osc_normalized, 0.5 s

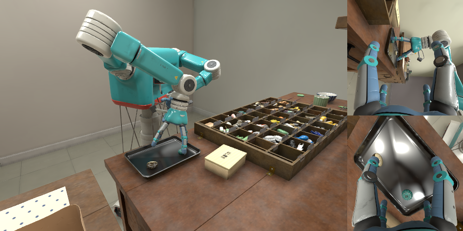R 356 -403 48, -14 -26 -96, 43 86 -29, 126, tips 0 -73 123, 73 0 123, 0 75 122, -73 0 123. L 268 -187 92, 44 -90 -4, 65 28 71, 126, tips 0 73 123, 72 0 124, 0 -73 123, -73 0 123. Camera 625 -924 373, -41 84 -35, 90 43 -3

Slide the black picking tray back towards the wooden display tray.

[-0.029, -0.069, 0.468, 0.000, 0.000, 0.000, -1.00, 0.000, 0.000, 0.000, 0.000, 0.000, 0.000, 0.000, -0.013, 0.002, 0.000, 0.000, 0.000, 0.000, 0.000, 0.000, 0.000, 0.000, 0.000, -1.00, 0.000, 0.000, 0.000, 0.000, 0.000, 0.000, 0.000, 0.000, 0.000, 0.000, 0.000, 0.000]
